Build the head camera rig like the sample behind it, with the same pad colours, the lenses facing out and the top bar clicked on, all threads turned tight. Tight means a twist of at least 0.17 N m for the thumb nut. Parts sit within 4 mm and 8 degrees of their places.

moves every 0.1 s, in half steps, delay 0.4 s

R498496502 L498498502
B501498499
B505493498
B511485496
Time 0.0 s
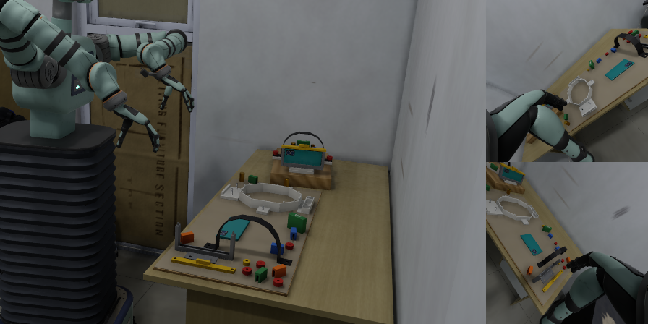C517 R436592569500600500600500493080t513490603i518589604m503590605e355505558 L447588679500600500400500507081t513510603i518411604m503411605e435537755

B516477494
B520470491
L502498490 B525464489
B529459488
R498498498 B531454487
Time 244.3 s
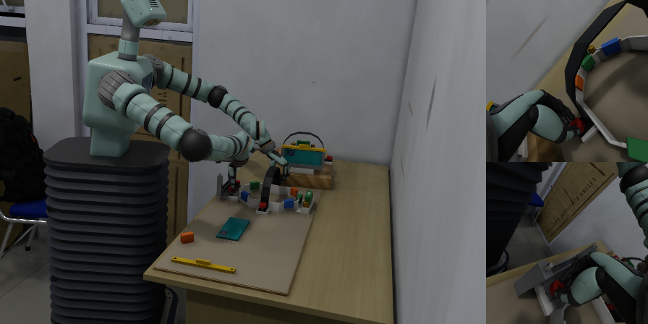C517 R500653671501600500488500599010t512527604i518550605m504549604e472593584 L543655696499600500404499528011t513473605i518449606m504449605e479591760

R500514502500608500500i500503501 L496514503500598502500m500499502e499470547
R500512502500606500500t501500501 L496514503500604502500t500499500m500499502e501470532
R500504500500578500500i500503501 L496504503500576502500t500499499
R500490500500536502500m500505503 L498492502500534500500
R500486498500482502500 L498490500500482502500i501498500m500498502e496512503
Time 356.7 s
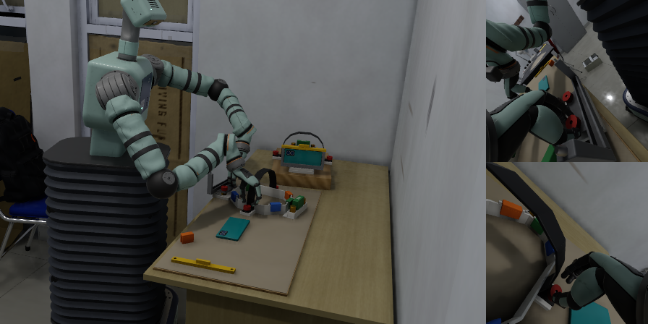C517 R515654636500600500585500447027t512520605i518559605m504559605e449625591 L501656684500600499519501598017t513476604i518445604m503448605e478585768

Lm500505499
hold
hold
Rt501507500i500495500m500496500
hold
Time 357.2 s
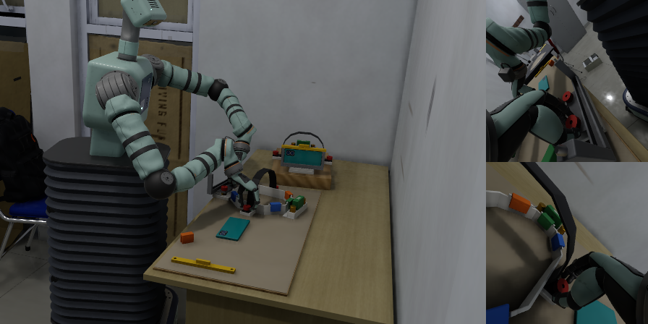C517 R514658636500600500586500450027t512520605i518559605m504559605e448625589 L501656684500600499519501598017t513476604i518445605m503448605e478585768

Ri500495500m500496500 Lt503486495i500511496m501504498
Rt500500499i500495500m500495500
R500498500i500499500
Rt500503499i500498499m500500501
Rt501511498i500496499m500500499 Lt502488497i499509497m500503499
Rt502517496i499492498m500498499 Lt502486496i499510497
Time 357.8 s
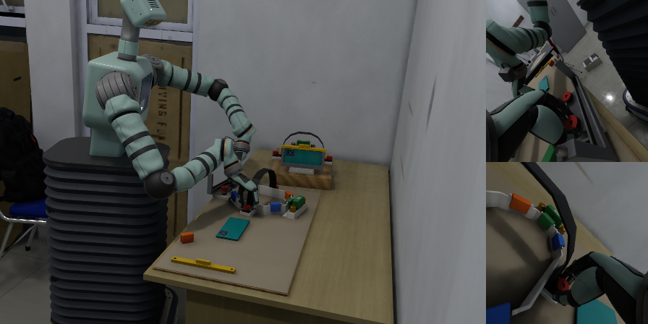C517 R514658636500600500586500450020t513523605i518556606m504556605e448625589 L501656684500600499519501598016t513476604i518445605m503448605e478585768

Rt502520494i499489497m500495498 Lt501489497i499509497m500502499
Rm500495498 Lt501491498i499507498m500502500
hold
Lt502490497i499508497m501503499
Lt502491498i499507498
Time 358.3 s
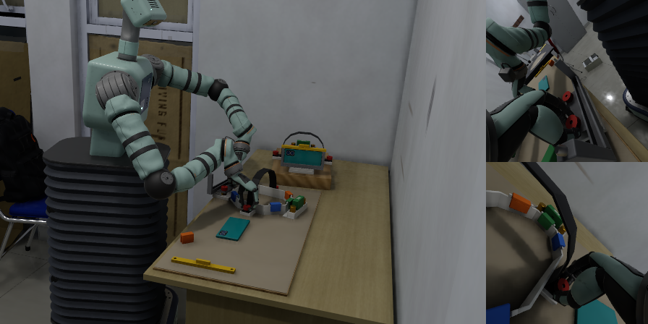C517 R514658636500600500586500450018t513524605i518554606m503554605e448625589 L501656684500600499519501598017t513476604i518445605m503448605e478585768

hold
R502496500 L500498502m500502499
R506496501500498500500 L502498502502498500500i499508498
R513496504500496500500 L507498503502496500500t501490497i499509497m500503499
R521496507500494500500 L511498504500494500500t502488497i499510497m500504499
R526496508500492500500 L511498506500492500500t502487496i499511497m500505499
R526496510500492500500 L511498506500492500500
R524496509500494500500 L511498506500492498500
R517496508500494498500 L509498507500494498500
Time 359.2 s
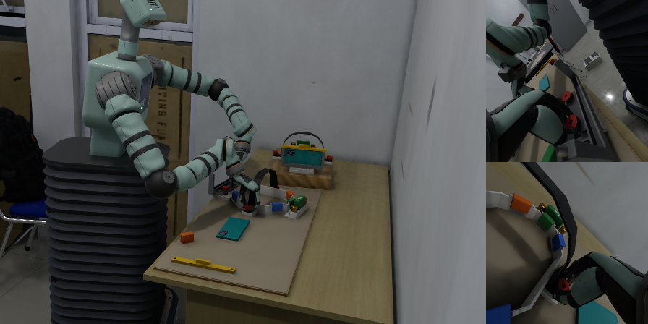C517 R516658637500600500587500451017t512524605i517553605m503554605e449625590 L502656684500600500517500598017t513476604i518445605m504447605e478584767

R511496504 L505498505500496500500
hold
hold
hold
Rt501510497i500495498m500498499 L498496502t501493498i500506498m500503499
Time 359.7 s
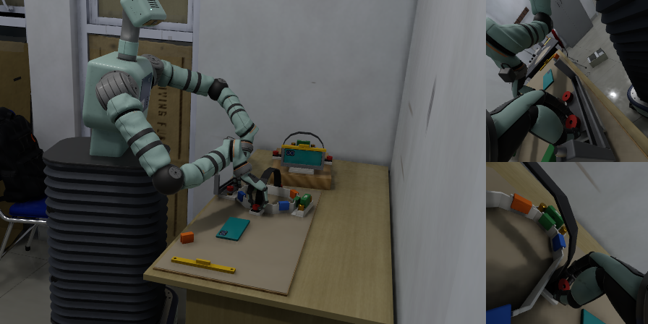C517 R522658639500600500590500457017t512524605i517553605m503554605e454622591 L505656685500600500511500599017t513476604i517445605m503448606e478584768

R500494502t500501500i500499500m500499500 Lt500499500i500501500m500501500
Rt500499500i500501500m500501500 Lt500501500i500499500m500499500
R498496500t500499500i500502500m500502500 L498498502t500501500i500498500m500498500
Rt500499500i500503500m500503500 Lt500502500i500498500m500498500
R498494500t500498500i500503500m500503500 L498494500t500503500i500498500m500497500
R498480498t500497500i500503500m500503500e507492495 L496480499t500508500i500492500m500488499
R497464494500498500500 L493462497500498500500t500509500i500490500m500488499
R493452479499494496500t501499500i500502500 L486446490500494500500i500493500m500492499
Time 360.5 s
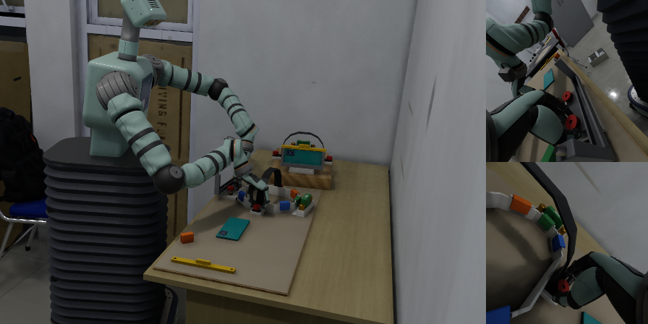C517 R523658639500600500590500457021t512521605i518554605m503555605e454621591 L505655686500600500510500599020t512477604i518443605m503446606e478584768

R488444461499492494500 L479432481500490500500i500498500
R484436448499490492500 L472420476500490500500i500501500
R483430438497490492500t500501500 L465418471500490500500e509432495
R481440428497490492500 L456434464500488500500
R480454420497490492500 L451456459500488502500
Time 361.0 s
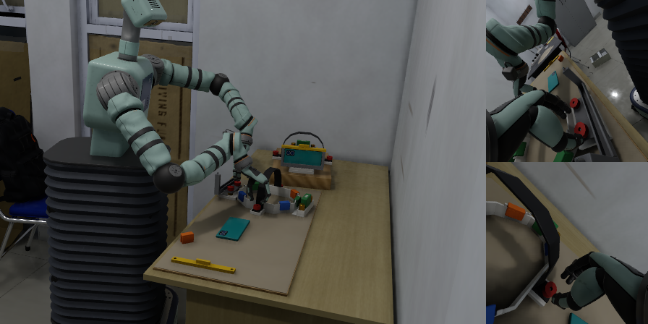C517 R522650636502600500592498460027t512519605i518559605m503558605e454620588 L504647684500600500507500600040t512486604i518433605m503434605e479579769

R480474422497490492500 L454476460500490502500
R481488430499490492500e448458433 L463490467500490500500
R483494440499490492500 L477496481
R487496453497490494500 L489498496498498500500
R492496475497494496500
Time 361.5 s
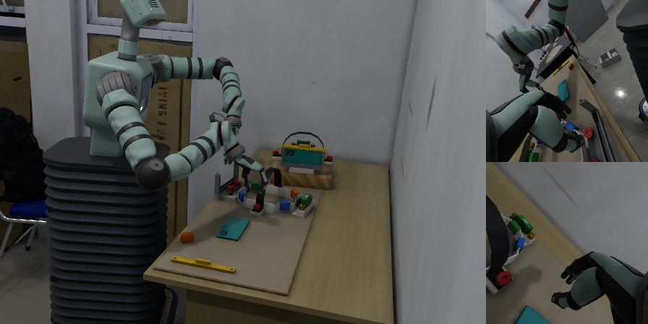C517 R518636617510599498595490469027t513519605i518559605m503559605e446611570 L493630675500600500496500600041t512487604i518434605m503434605e481563767

hold
hold
hold
L498496500
hold
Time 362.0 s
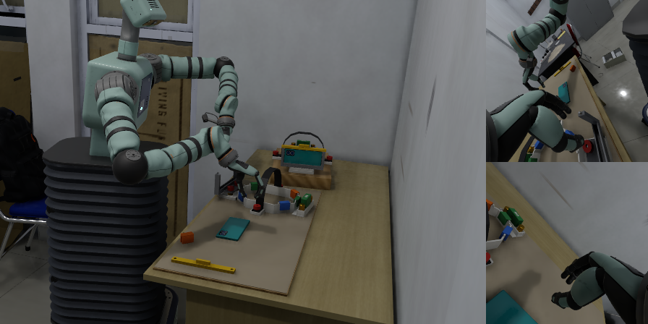C517 R515635604515599498596485477027t512519605i518559605m503559605e434602557 L489630671501600500493501600041t512487604i518434605m503434605e483562764

B500498501
B498491503
B496482507
B495472511
B493463514
B491455517
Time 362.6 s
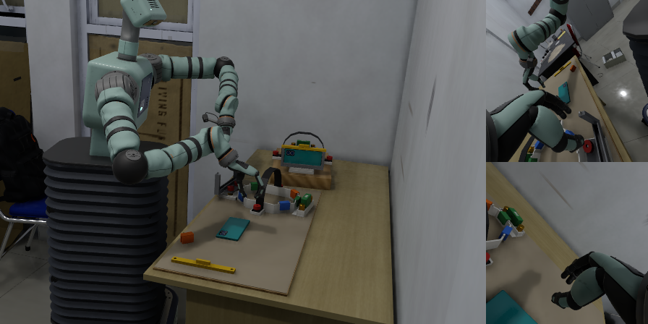C517 R515635604515599498596485476027t512519605i518559605m503559605e434602556 L489630671500600499493501600041t512487604i518434605m503434605e483561763

B490449519
B490443521
B489439523
B488435525
B488433525
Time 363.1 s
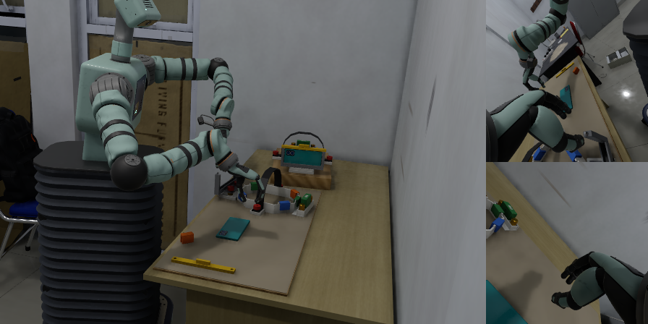C517 R515635595515599498597485480027t512519605i518559605m503559605e436602541 L487630661500600499489501599041t512487604i518434605m503434605e476561750

B488433525
B488435525
B489438524
B490442522
B490447520
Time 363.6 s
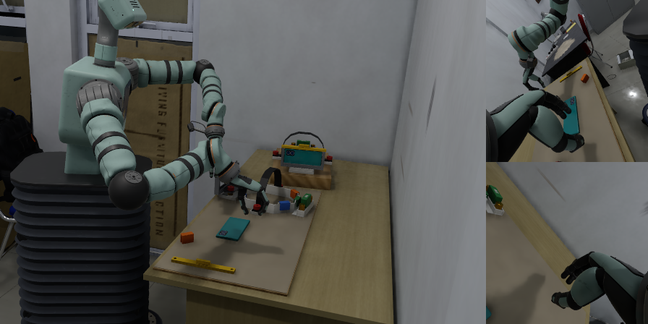C517 R517635570515599500598485490027t512519605i518559605m503559605e443602511 L483630633501600499479501598041t512487604i518434605m503434605e464562723

B491453518
B493461515
B494470511
B496479508
B498488504
